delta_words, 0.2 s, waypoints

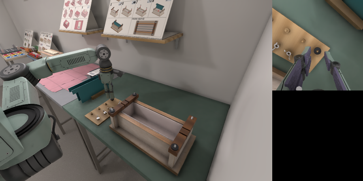R -172 418 631, 0 100 0, 5 0 100, 33. Base. Camera 478, -3 54 84, 100 5 0

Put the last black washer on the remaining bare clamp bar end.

R down 8 near 1 B500500500
